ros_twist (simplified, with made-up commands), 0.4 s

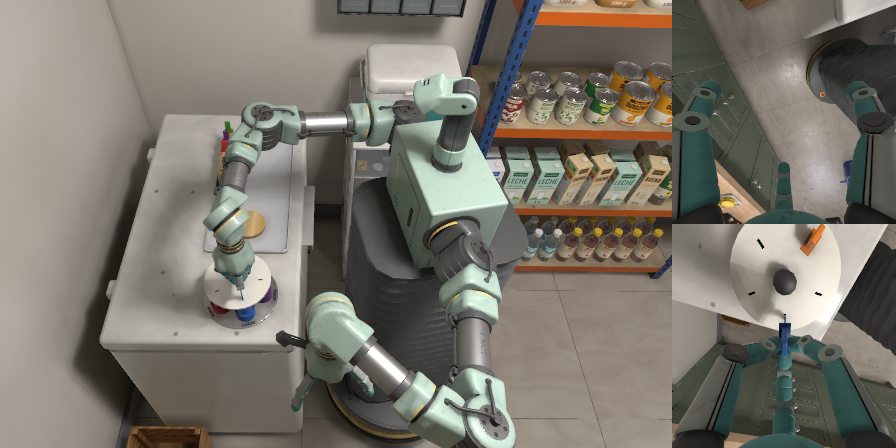R 516 44 189, 1 0 -100, -92 40 -1, 4, tips 0 -10 146, 9 6 147, -8 5 146. L 359 362 289, 0 0 -100, 0 -100 0, 142, tips 0 82 147, 71 -41 147, -71 -41 147. Base. Camera 455 731 1275, -15 -59 -79, -98 21 3

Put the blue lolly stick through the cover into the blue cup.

right_twist: {linear: {x: 0.002, y: 0.001, z: -0.029}, angular: {x: 0.00, y: 0.00, z: 0.00}}
right_gripper: {position: 0.000}
right_thumb: {thumb_x: 0.000, thumb_y: 0.000, thumb_z: 0.000}
right_index: {index_x: 0.000, index_y: 0.000, index_z: 0.000}
right_middle: {middle_x: 0.000, middle_y: 0.000, middle_z: 0.000}
left_twist: {linear: {x: 0.000, y: 0.000, z: 0.000}, angular: {x: 0.00, y: 0.00, z: 0.00}}
left_gripper: {position: 0.142}
left_thumb: {thumb_x: 0.000, thumb_y: 0.000, thumb_z: 0.000}
left_index: {index_x: 0.000, index_y: 0.000, index_z: 0.000}
left_middle: {middle_x: 0.000, middle_y: 0.000, middle_z: 0.000}
cmd_vel: {linear: {x: 0.000, y: 0.000}, angular: {z: 0.000}}
